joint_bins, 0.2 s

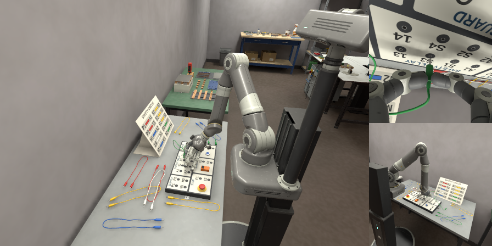R joints 64 40 11 138 -61 -37 -81, 425 -226 931, 61 15 -78, -26 97 -1, 4, tips 0 -17 158, 30 120 161, 0 11 161, -30 126 155. Torso joints 875. Base. Camera 303 886 1844, 10 -85 -51, -99 -13 2

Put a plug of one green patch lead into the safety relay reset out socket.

127 131 127 127 131 127 124 0 128 128 128 128 128 128 128 128 128 128 128 128 128 128 128 128
